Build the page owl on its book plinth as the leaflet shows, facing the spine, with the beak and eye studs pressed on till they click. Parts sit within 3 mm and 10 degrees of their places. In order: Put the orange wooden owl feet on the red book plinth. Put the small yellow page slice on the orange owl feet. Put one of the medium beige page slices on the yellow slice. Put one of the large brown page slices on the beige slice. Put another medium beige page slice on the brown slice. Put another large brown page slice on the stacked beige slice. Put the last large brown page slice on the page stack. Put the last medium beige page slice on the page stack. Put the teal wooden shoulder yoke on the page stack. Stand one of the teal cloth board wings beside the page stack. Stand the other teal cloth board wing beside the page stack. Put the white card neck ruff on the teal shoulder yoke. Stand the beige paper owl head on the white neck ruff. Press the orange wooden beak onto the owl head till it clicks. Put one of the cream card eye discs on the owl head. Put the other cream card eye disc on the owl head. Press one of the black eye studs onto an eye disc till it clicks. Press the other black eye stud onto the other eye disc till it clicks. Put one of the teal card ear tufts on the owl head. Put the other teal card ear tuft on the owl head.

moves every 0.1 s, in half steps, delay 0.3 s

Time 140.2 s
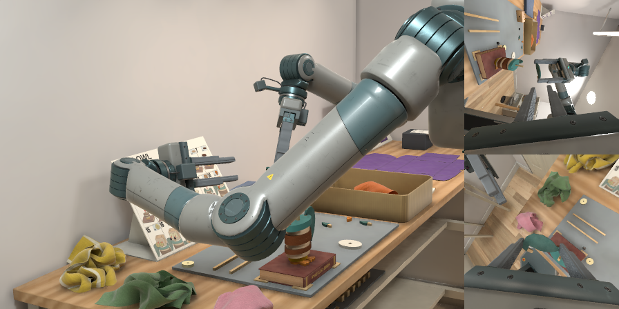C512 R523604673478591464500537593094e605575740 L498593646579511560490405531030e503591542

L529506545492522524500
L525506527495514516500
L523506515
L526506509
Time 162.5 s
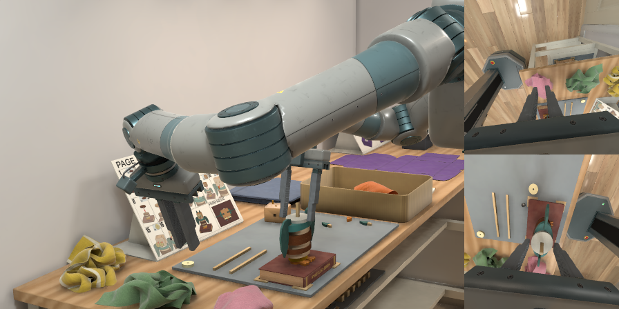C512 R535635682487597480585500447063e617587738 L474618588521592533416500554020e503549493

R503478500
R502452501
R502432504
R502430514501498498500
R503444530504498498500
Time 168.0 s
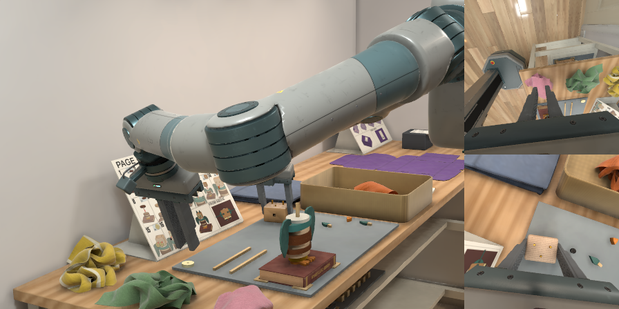C512 R531665798513594532593500464072e590570733 L474618588521592533416500554020e503549492

R508440476508488509500
R512452461513482513500
R513460450516478515500
R515464444518474516500
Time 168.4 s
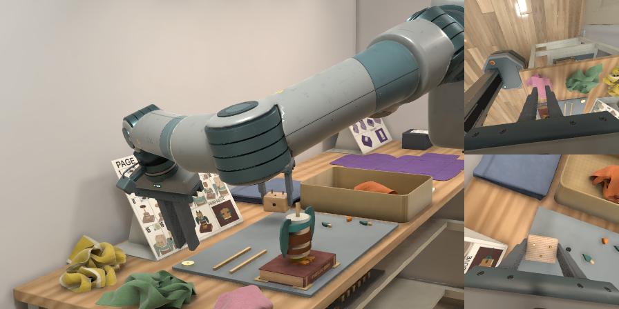C512 R531655797511593534594502466072e598568740 L474618588521592533416500554020e503549492

R514462435521470519500
R514454425526466522500
R517448412532462524500
R521438400539458528500
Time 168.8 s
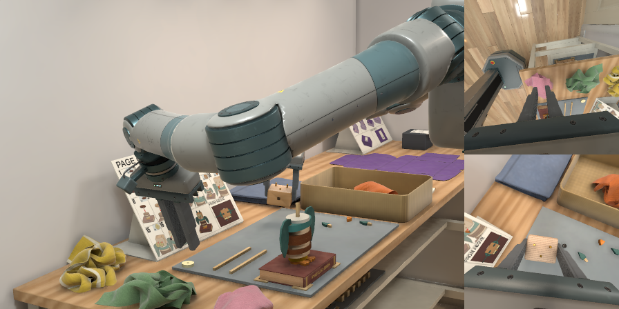C512 R533648789497590544597513480072e616567750 L474618588521592533416500554020e503549492

R522432389547454528500
R524426380551452529500
R523422374555454530500
R523420374558456529500
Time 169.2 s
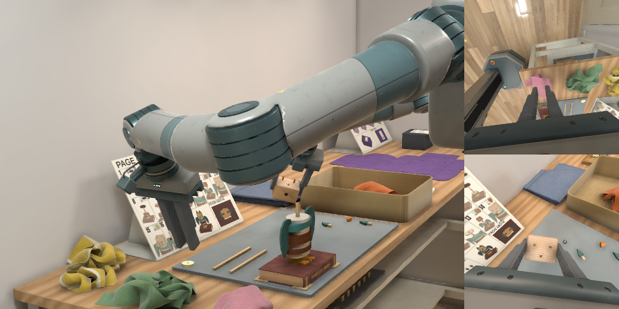C512 R536639774473577558596529506072e633567754 L474618588521592533416500554020e503549492

R524418373561460529500
R527418372565462527500
R528420371567466528500
R530428369569470528500
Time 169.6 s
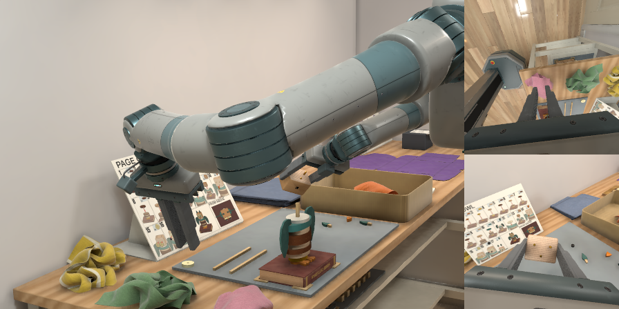C512 R540626753444549567583536543072e645571754 L474618588521592533416500554020e503549493

R529438366570472531500e482564458
R520454352570476531500e468578443
R509468340570480531500e468598423
R485484332561486526500e468616397
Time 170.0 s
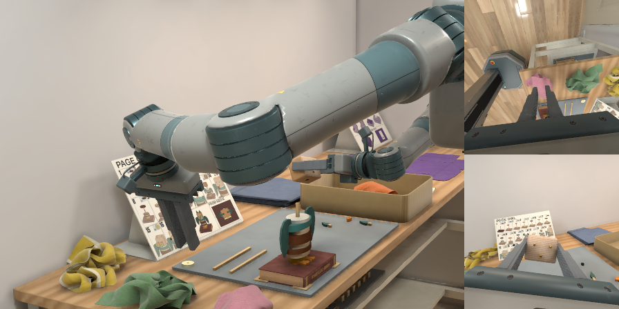C512 R545613730426512566566526570072e648580749 L474618588521592533416500554020e503549493

R467496336549490522500
R451514360529494515500
R447532392517496508500
R457532432
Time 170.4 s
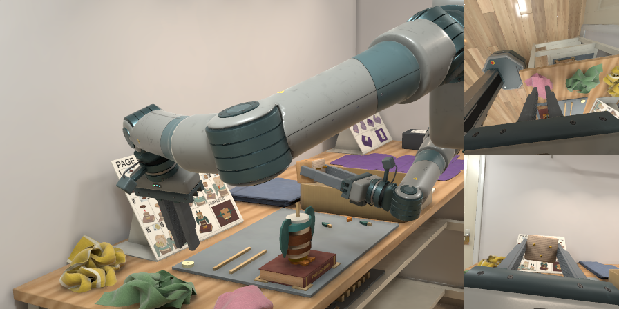C512 R545608704420475555555506583072e643596737 L474618588521592533416500554020e503550493

R472518464
R491504486
hold
R503498500
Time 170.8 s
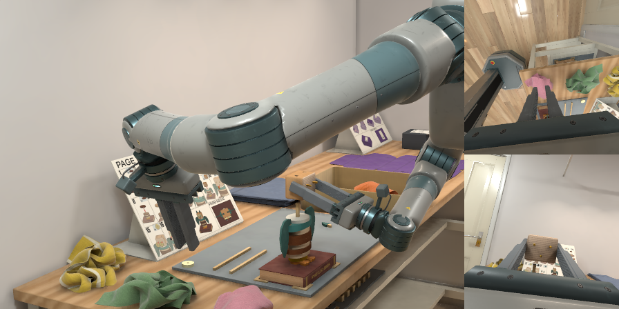C512 R537612685421465550553500585072e634609721 L474618588521592533416500554020e503550493

hold
hold
hold
hold
hold
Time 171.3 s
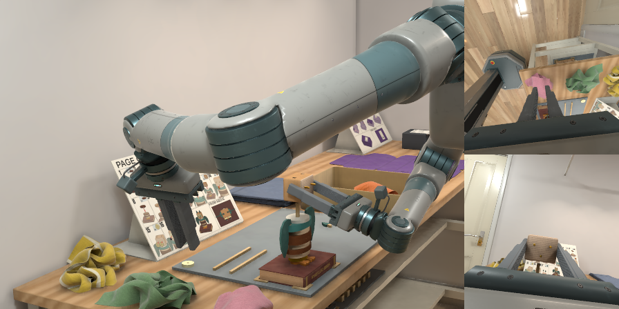C512 R536613684420466550553500585072e632610719 L474618588521592533416500554020e503550493

hold
hold
hold
R504498501
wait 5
R499500502
R498502503
R498506503e488498499
R502508501
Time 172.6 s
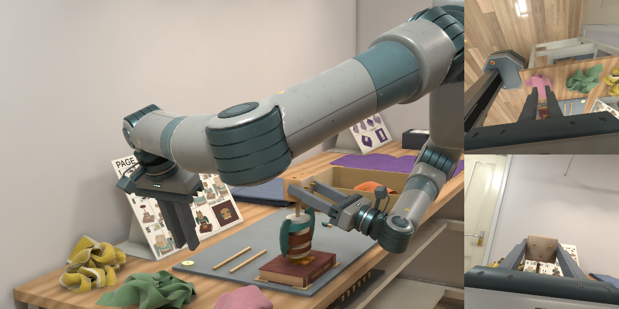C512 R536613684420466550553500585072e633610719 L474618588521592533416500554020e503550493

R503506500
hold
R502500501
hold
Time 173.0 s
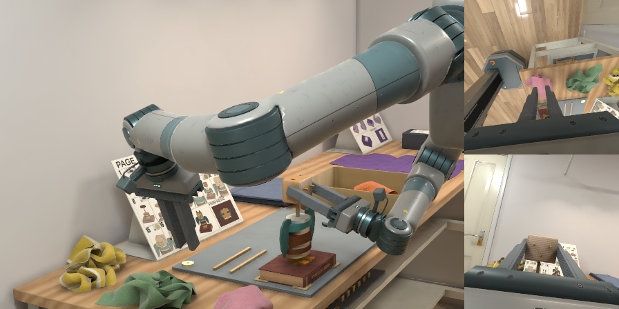C512 R535614685420466550553500585072e632609719 L474618588521592533416500554020e503549493

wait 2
R503502500500502500500
R503506500
R503510500
R504510501
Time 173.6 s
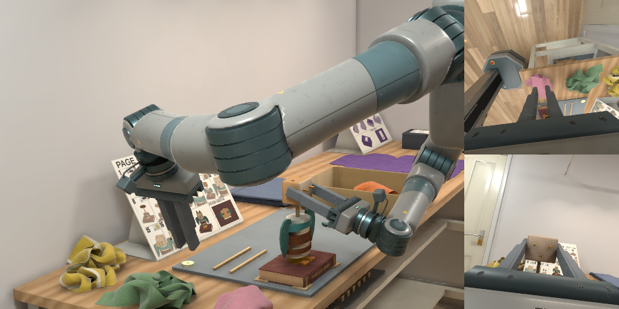C512 R535615685420466550553500585072e631610719 L474618588521592533416500554020e503550493

R504512501
R502494501
R502490501
hold
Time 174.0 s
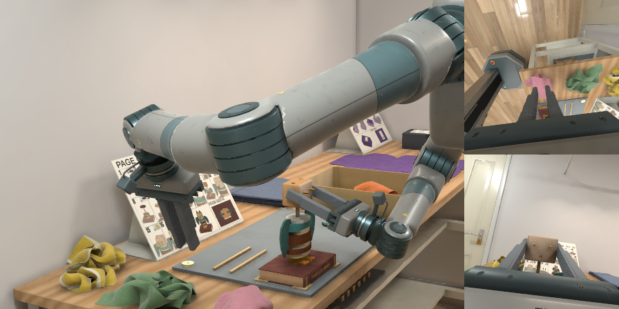C512 R535617685421466550554500584072e632610718 L474618588521592533416500554020e503549493

hold
hold
hold
R504496501
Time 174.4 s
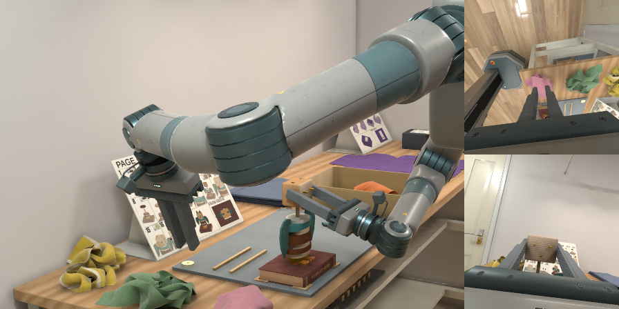C512 R535616685421466550554500584072e632610718 L474618588521592533416500554020e503550493

R504492501
R503488502
R502484501
R502484501
R503488500
R503492500
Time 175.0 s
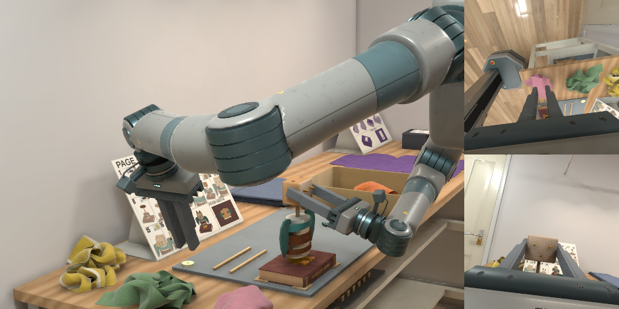C512 R535615685421466550554500584072e632610718 L474618588521592533416500554020e503550493

hold
hold
hold
hold
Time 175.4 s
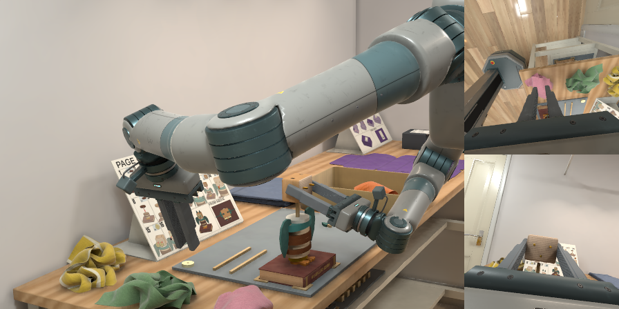C512 R535613685421466550554500584072e632610719 L474618588521592533416500554020e503550493

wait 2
R504500501
R503504500
R503508500
R503512500
R503512500
R503512502
R502510501
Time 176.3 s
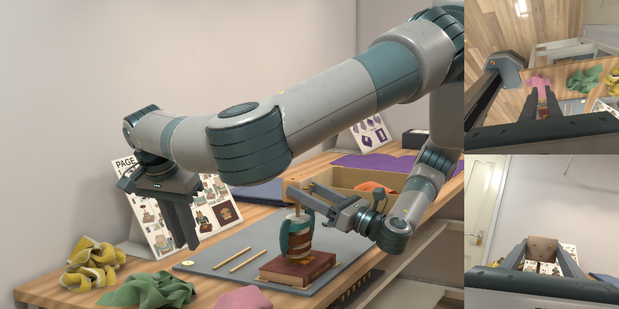C512 R535614685421466550554500584072e632610718 L474618588521592533416500554020e503550493

R502510501
R503512500
R503512500
R503512500
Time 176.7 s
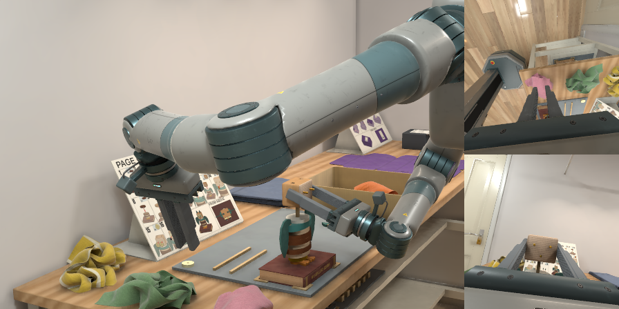C512 R535616685421466550554500584072e632611718 L474618588521592533416500554020e503550493

R503510500497500500500
R503510502
R503510502e494500498
R503512502
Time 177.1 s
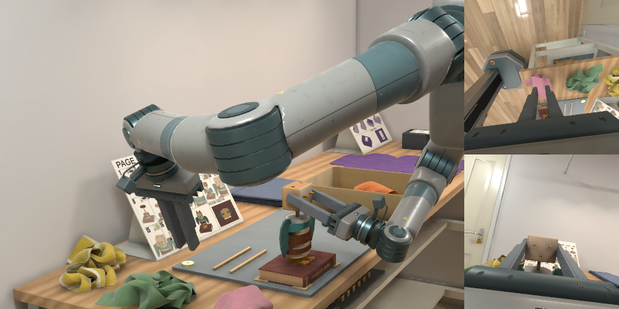C512 R535619685421466550554500584072e632611717 L474618588521592533416500554020e503550493

R503512500
R503512500
R503512500
R502512501
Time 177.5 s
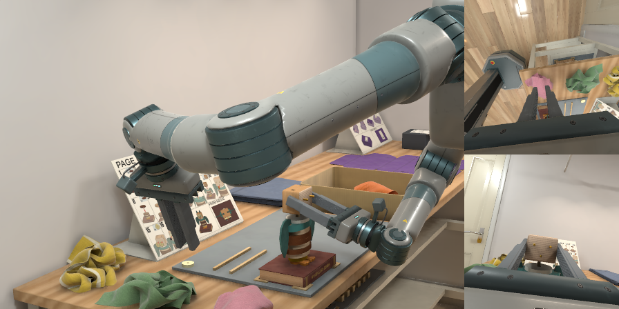C512 R535621685421466551554500584072e632612716 L474618588521592533416500554020e503550493

R503512502
R504508501
hold
hold
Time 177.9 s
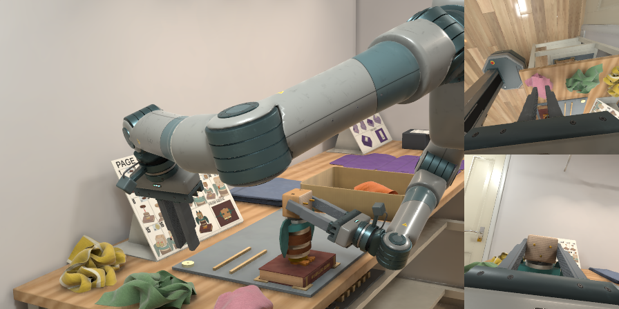C512 R535623685421466551554500584072e632612715 L474618588521592533416500554020e503550493

R502500501
hold
hold
R503500500500500500510 L507484508500504503500
R503500500500500500507 L515474519499508504500
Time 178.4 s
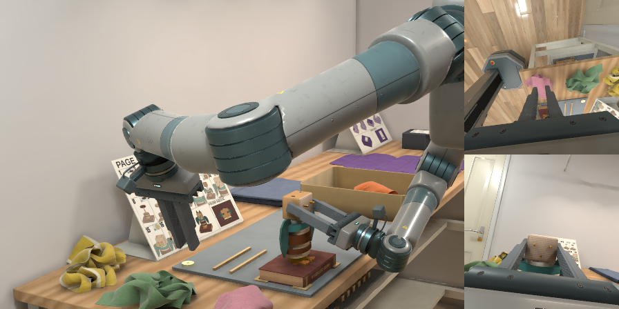C512 R535624685421466551554500584072e632613715 L474618588521592533416500554020e503550493

R506500499 L532474547500520510500
R508500499 L551486574499532514500
R516504492 L569494601500544520500
R524508488 L578498615499550522500
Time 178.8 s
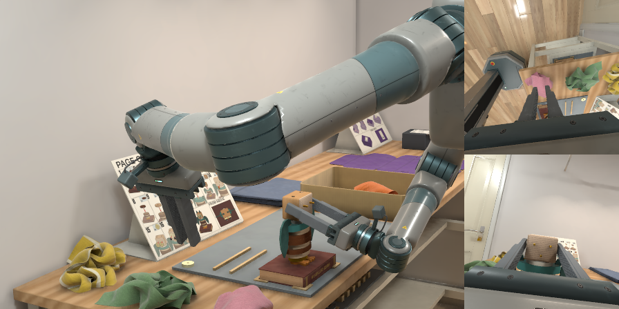C512 R535625685421466551554500584079e632613714 L475616590520592532417499556020e503549493

R536512480e525514484 L582498623497554523500
R541514476e540520478 L584498624497554523500
R545516474 L584500624496556522500
R541514479 L583498622497556520540
